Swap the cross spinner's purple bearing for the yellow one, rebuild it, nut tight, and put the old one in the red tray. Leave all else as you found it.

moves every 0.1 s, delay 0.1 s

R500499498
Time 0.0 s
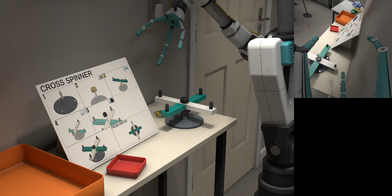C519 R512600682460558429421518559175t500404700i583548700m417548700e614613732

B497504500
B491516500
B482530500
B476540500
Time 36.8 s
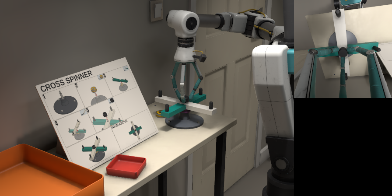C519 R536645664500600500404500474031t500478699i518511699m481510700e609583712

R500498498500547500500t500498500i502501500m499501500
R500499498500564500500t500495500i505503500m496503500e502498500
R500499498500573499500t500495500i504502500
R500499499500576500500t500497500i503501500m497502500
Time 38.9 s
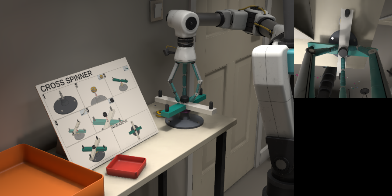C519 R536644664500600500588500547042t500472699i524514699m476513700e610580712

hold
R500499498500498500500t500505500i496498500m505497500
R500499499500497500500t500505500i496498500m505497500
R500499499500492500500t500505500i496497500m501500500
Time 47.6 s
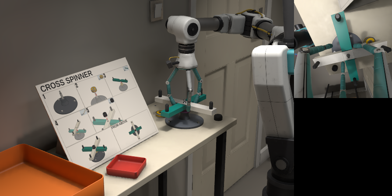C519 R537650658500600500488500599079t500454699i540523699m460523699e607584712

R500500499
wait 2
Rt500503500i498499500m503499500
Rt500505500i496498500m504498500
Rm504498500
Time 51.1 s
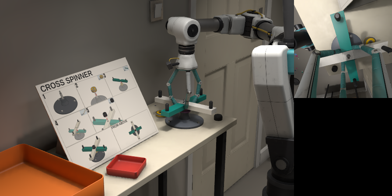C519 R537650658500600500488500599043t500490698i531519699m469519699e607584712

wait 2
R500492498501500500500
R500486498
R500480498502500500500
R501477498
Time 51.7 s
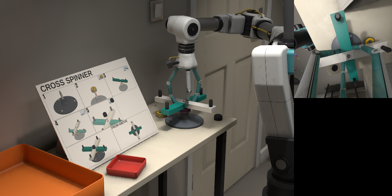C519 R537648658500600500488500599043t500490698i531519699m469519699e607582711

R501476498502500500500t500527488m539474485
R500476497e499488499
R499476492502502500500e495486498
R496475484502504500500e487485496
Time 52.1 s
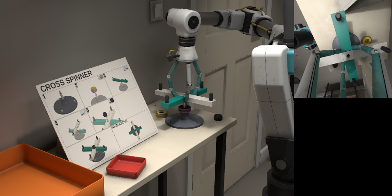C519 R537641658500600502488498599043t500490698i531519699m468518699e605579711

R492479467501506500500i461474485e473486492
R487483450501508500500e458487487
R484490437500510500500e447489481
R483496431500511500500e442490476
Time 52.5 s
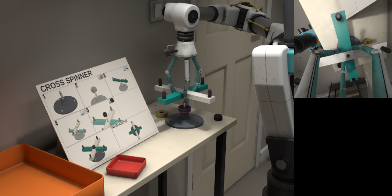C519 R534635646500600503496497600043t500490698i531519699m468518699e594574707

R484508431500512500500
R485521435500512500500i462473484
R488538448500513500500
R492549463500512500500
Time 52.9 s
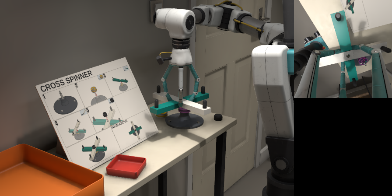C519 R529641626501600503509497600043t500489698i531518699m468518699e575574698

R496550479500510501500
R499542489500507501500
R500527495
R501513497500502500500
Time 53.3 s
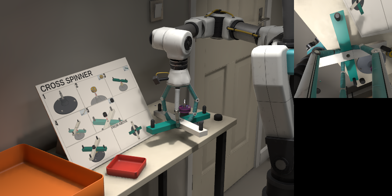C519 R528655621501600503518497598043t500489698i531518699m468518699e571582695

R501504498500501500500
hold
hold
R500498499
R500499499
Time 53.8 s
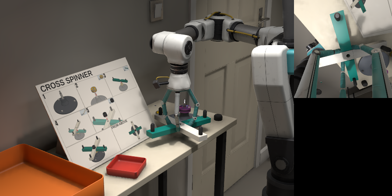C519 R528657620501600503519497598043t500489698i531518699m468518699e571582696

R500507499501500500500
R500515499t500527489m539474485
R500519499
R500518499
R501514499501500500500
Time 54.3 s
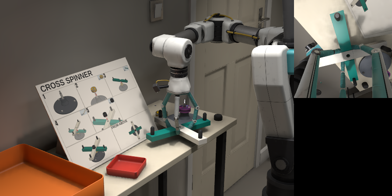C519 R528661621501600503519497598043t500489698i531518699m468517699e570585695

R501511499
R501507499
hold
hold
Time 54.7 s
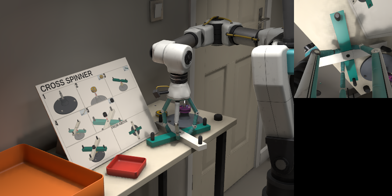C519 R528665621501600504519496598043t500489698i531518699m468517699e570587695

hold
Ri462474485
R500498498
R500499498t500521492i471480490m529480490
Rt500507498i490493498m510493498
R500499499500499500500t500499500i500501500m499500500
Rt500499500i501501500m499501500
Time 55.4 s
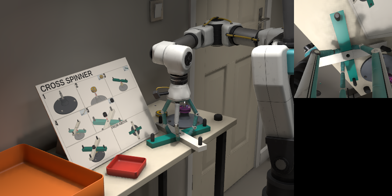C519 R528665621501600504519496598045t500488698i532518699m468518699e570587695

R500499499500500500500t500499500i501501500m499501500
Rt500498500i501501500m499501500
Rt500492500i504502500m496503500
Rt500478500i510505500m491506500
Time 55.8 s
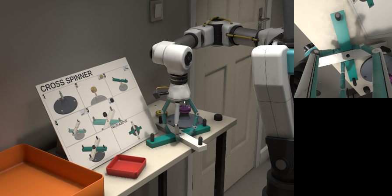C519 R528665621501600504519496598050t500485699i534520699m465519699e570587695

R500498499t500472500i513507500m488508500
R500492499t500480501i509505500m492505500
R500483499i503502500m498502500
R501474498501501501500i498499500m502499500e502483501
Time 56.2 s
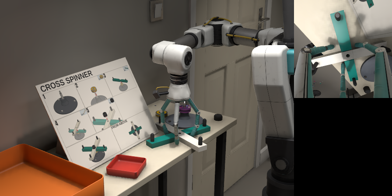C519 R528665621501600504519496598088t500456699i546527699m454526699e570586695

R501466498502502503500i497498500m503498500
R502453500503504506500i496498500m504498500
R504442504504506509500i496498500m504498500
R508437517504508512500i496498500m504498500
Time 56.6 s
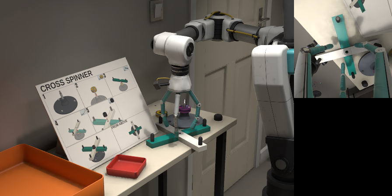C519 R528654621497600505521495598083t500456700i543525699m458525699e571578696

R513441532505509514500i496498500m504498500
R517457549504510514500
R520473562504509514500m501499500
R522487569504509513500e589502534
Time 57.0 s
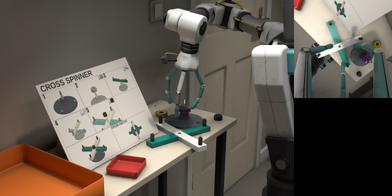C519 R530636632483598510532495595077t500456700i539522699m462523699e587570704

R522495572504508512500e594509529
R523500572504508512500e598515522
R522505569503508512500e600519515
R518511556503507512500
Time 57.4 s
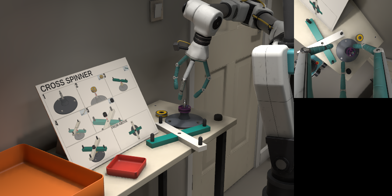C519 R536635655471594516540497591076t500456700i539522699m461522699e617573712

R514516541503506510500
R508513522
R503508510
hold
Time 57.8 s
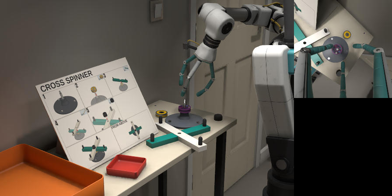C519 R540639669462591520546500589076t500456700i539522699m461522699e632578713

hold
hold
hold
Rt500484500i488493501m512493501
Ri489493501m511494501
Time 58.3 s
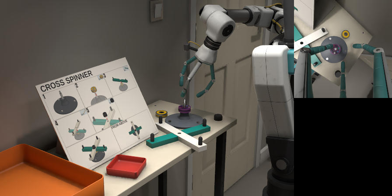C519 R540639669462590520546500589076t500455700i538522699m462522700e633578713

Ri489493501m511493501
Ri488493500m512493500
Ri488493500m512493500
Ri487493499m513493499
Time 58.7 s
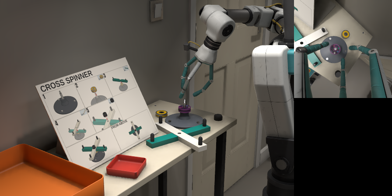C519 R540639669462590520546500589060t500440700i521512700m479512701e633578713

hold
hold
hold
hold
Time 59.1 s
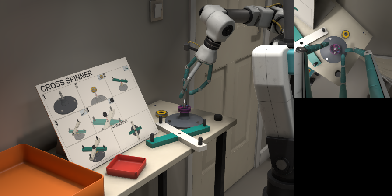C519 R540639669462590520546500589045t500440700i511507700m488507700e633578713

R500507498500500501500
R500516498
R500525498
R500528498
R500525498
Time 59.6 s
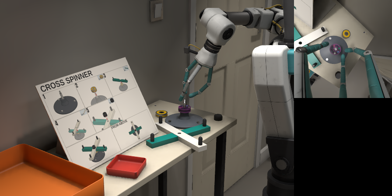C519 R539645669462590520546500589045t500440700i511507700m489507700e633581713

R500521498500500500500
R501517498
R501515498
R500510498
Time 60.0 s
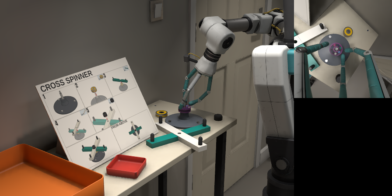C519 R540652669462590520546500589045t500440700i511507700m489507700e633584713

hold
hold
hold
hold
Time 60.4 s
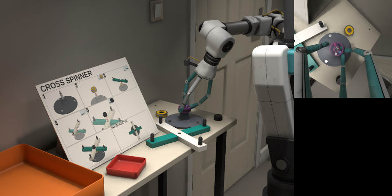C519 R539654669462590520546500589045t500440700i511507700m489507700e633584714

Rt500514500i490494497m510494497
hold
Rt500514500i491495497m509495497
Rt500514499i493496497m509494496
Ri490494495m510492495
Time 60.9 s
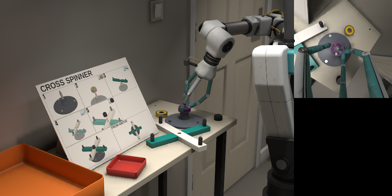C519 R539654669462590520546500589030t500449700i505503698m494504698e633584713

Ri490493495
Rm509491495
Ri490492495
Rm509493496
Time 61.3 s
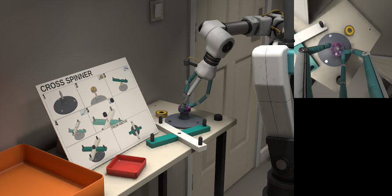C519 R539654669462590520546500589029t500450700i504503697m494504698e633584713

hold
hold
R501489499i494495498
R501480499i491494496
R500471499i490493496
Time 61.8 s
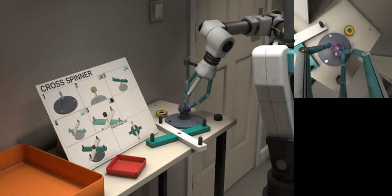C519 R539652669462590520546500589029t500450700i504503698m494504698e633584713

R500468499i490492495e505486499
R500467499
R499466497500499500500i491491495
R493464488500493498500
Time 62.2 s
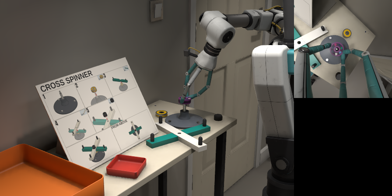C519 R539642669462590520546500589029t500450700i503503698m494504698e633579713

R485464475500486496500
R474471459500481495500
R466479447500478495500e439484496
R462489438499478495500e430486492
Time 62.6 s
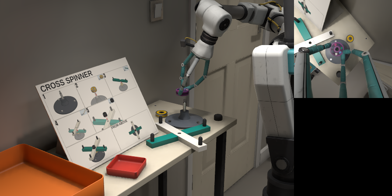C519 R533633659463592513531498595029t500450700i503503698m494504698e620574713

R459494435499478496500
R459497433499478496500
R459498434499478497500
R460499433499478498500
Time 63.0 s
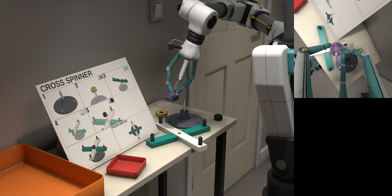C519 R521632638466594504507498600029t500450700i503503698m494504698e596571707

R460499434498478498500e438500473
R460498434498478499500
R459498434498478499500
R459498434498478500500
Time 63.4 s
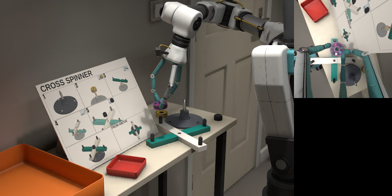C519 R508632617468595495483499599029t500450700i503503698m494504698e575570697

R459499433498478501500
R459499434498478502500
R460499434498478502500
R459499434498478502500
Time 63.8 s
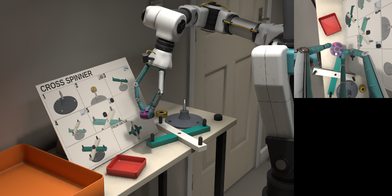C519 R496632596470594486460501592029t500450700i503503698m494504698e559572684

R460500434497478503500
R460508436497476504500
R463519440496475505500
R470537452497473505500
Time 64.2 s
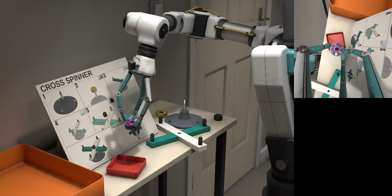C519 R483634575473593476438502579029t500450700i504503698m494504698e546577670

R478551465496474506500
R487554480497478506500
R494547490497484505500
R499530496
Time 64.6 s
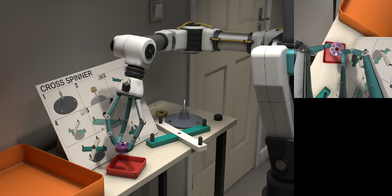C519 R478650566475591466421501561029t500450700i503503698m494504698e543590665

R501516498499495502500
hold
hold
hold
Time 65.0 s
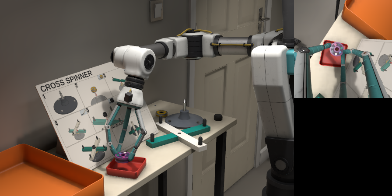C519 R478654566475590464418500557029t500450700i503503698m494504698e544594666

hold
R502508499501500503500
R503516499503500505500
R503523499503500505500
R502522498
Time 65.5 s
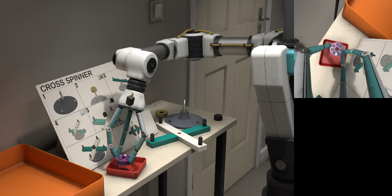C519 R478658566471590466418496557029t500450700i503503698m494504698e544595667

R501519498
R501515498
R501510499
hold
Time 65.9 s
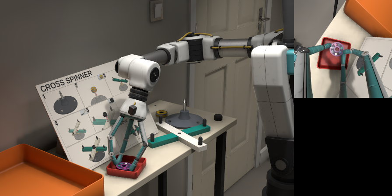C519 R478663566470589466418494557029t500450700i503503698m494504698e545597666

hold
hold
hold
R500502499
hold
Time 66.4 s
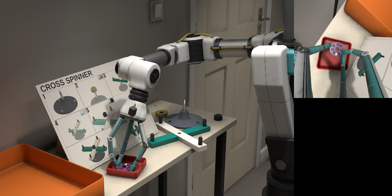C519 R478664566471589466418495557029t500450700i504503698m494504698e545598667

R500503499
hold
hold
hold
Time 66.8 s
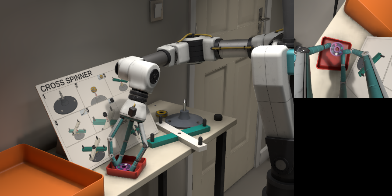C519 R478664566471589466418495557029t500450700i504503698m494504698e545598667

Rt500488500i506503500m494503501
Rt500486500i505503499
Rt500486500
R501501498t500486499i504503500m498501501
Rt500490499i502501501m497501502
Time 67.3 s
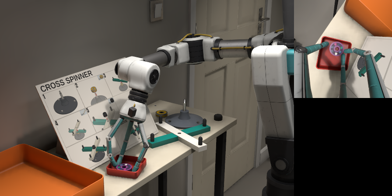C519 R478664566471589466418495557044t500437700i508506697m490506699e545598667

Rt500494499m496501502
Rt500502500i499500501m494503503
Rt500508500m492504503
Rt500513501m490505503
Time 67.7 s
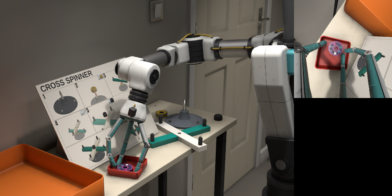C519 R478664566471589466418495557047t500433699i510506698m491506699e545598666

Rt500507501m489505503
Rt500499500m488504503
hold
Rt500497500m488503503
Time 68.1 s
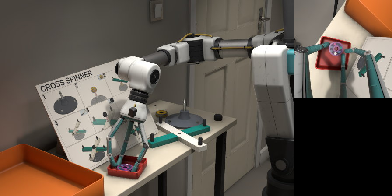C519 R478664565470589466418494557043t500441700i509507698m489507699e545598666

Rm488502503
R500500500
R500491500
R501480500500501500500
R501466499501503499500
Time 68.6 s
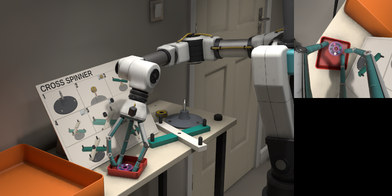C519 R478662566470589466418494557050t500439700i509507698m480508702e545597667

R501454498501506499500m502500499
R501442499501510498500i501500501m508499498e495460495
R502434502501514497500i502500501m509498498
R506433514501517496500t500501500m506499499
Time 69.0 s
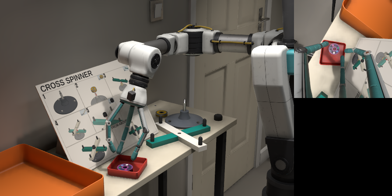C519 R478646566469590470424495564047t500439700i510507699m485508700e544586666

R511438527501519496500
R517454544501519496500
R521470556501519497500
R523484564501518497500
